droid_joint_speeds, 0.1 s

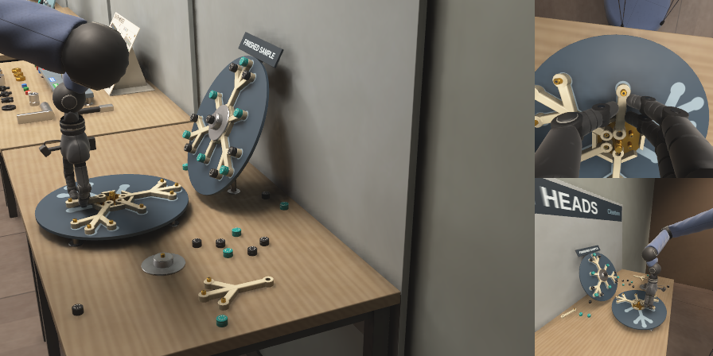R joints 47 68 -77 126 -74 -27 79, 474 -372 68, 2 4 -100, 47 88 5, 9, tips 0 -20 176, 15 13 177, -15 12 177. Torso joints 897. Base. Camera -594 -1781 822, 73 56 -39, 60 -80 -2

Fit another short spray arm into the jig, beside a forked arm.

[-0.01, -0.02, -0.05, -0.05, 0.06, -0.03, -0.05, 1.00, 0.000, 0.000, 0.000, 0.000, 0.000, 0.000, 0.000, 0.000, 0.000, -0.002, 0.000, 0.000, 0.00]
